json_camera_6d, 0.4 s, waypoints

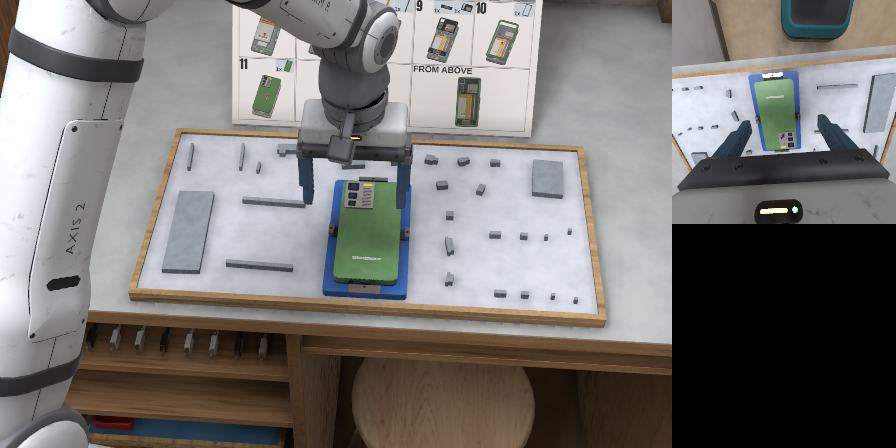R 21 -35 1129, 1 69 72, -100 -5 7, 95. Base. Camera 912, -1 -69 -72
{"arm": {"position": [0.021, -0.035, 1.129], "rotation": [-0.083, 0.723, -0.686, -0.996, -0.051, 0.067], "gripper": 0.095}, "base": [0.000, 0.000, 0.000]}

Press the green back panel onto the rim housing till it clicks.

{"arm": {"position": [0.008, -0.055, 1.076], "rotation": [-0.083, 0.721, -0.688, -0.996, -0.053, 0.065], "gripper": 0.100}, "base": [0.000, 0.000, 0.000]}
